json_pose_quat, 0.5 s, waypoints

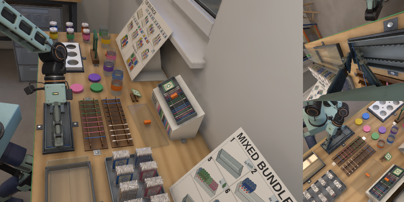R 302 -31 35, 17 -57 -80, -22 77 -60, 16. Camera 480 -592 701, 13 77 -63, 98 -2 18
{"arm": {"position": [0.302, -0.031, 0.035], "rotation": [0.047, -0.132, 0.940, -0.311], "gripper": 0.016}}

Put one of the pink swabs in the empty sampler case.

{"arm": {"position": [0.303, -0.031, 0.047], "gripper": 0.012}}
